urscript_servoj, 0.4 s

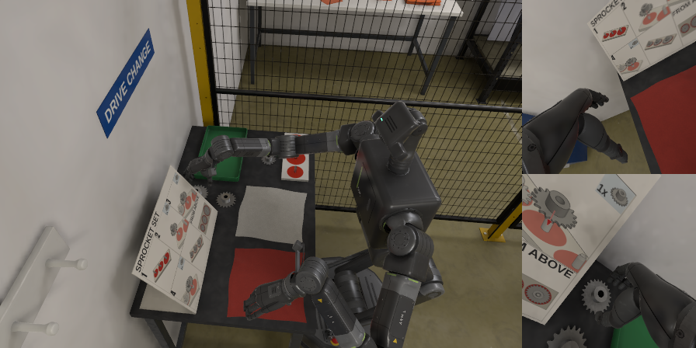R joints 60 24 -34 75 26 -85 33, 649 -248 947, -1 0 -100, 98 -20 -1, 63, tips 15 10 124, 21 87 126, 4 88 125, -12 87 122, -27 87 109. L joints 41 54 -14 126 55 -102 38, 430 302 1029, 0 0 -100, -100 0 0, 96, tips 15 12 123, 21 -106 124, 4 -106 125, -13 -107 122, -28 -104 102. Torso joints 294. Base. Camera 499 727 2073, -7 -66 -75, -100 9 1
servoj([1.0451, 0.4262, -0.5907, 1.3115, 0.4459, -1.4916, 0.5748]) # right
rq_move(88) # right
set_thumb([0.015, 0.010, 0.124]) # right
set_index([0.021, 0.087, 0.126]) # right
set_middle([0.004, 0.088, 0.125]) # right
set_ring([-0.012, 0.087, 0.122]) # right
set_little([-0.027, 0.087, 0.109]) # right
servoj([0.7242, 0.9469, -0.2514, 2.2054, 0.9516, -1.7867, 0.6599]) # left
rq_move(0) # left
set_thumb([0.015, 0.012, 0.123]) # left
set_index([0.021, -0.106, 0.124]) # left
set_middle([0.004, -0.106, 0.125]) # left
set_ring([-0.013, -0.107, 0.122]) # left
set_little([-0.028, -0.104, 0.102]) # left
set_torso([0.294])
set_base([0.000, 0.000, 0.0000])

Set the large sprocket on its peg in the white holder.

servoj([1.0439, 0.4030, -0.5891, 1.1538, 0.4172, -1.3574, 0.5531]) # right
rq_move(95) # right
set_thumb([0.015, 0.009, 0.124]) # right
set_index([0.021, 0.085, 0.126]) # right
set_middle([0.004, 0.084, 0.125]) # right
set_ring([-0.012, 0.084, 0.122]) # right
set_little([-0.028, 0.088, 0.110]) # right
servoj([0.7230, 0.9481, -0.2496, 2.2069, 0.9533, -1.7871, 0.6606]) # left
set_base([0.000, 0.000, -0.0002])
